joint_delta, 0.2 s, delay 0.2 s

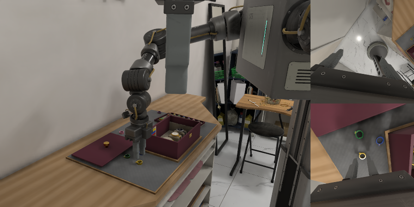R joints 78 2 -113 78 -64 -7 19, 493 -45 54, 0 0 -100, -54 -84 0, 27. L joints -9 136 8 108 -68 41 123, 396 512 492, 0 0 -100, 0 -100 0, 110. Torso joints 871. Base. Camera 408 815 552, 3 -95 -32, -100 -4 2

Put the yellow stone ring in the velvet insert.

R497502499500504496499500 B500500500
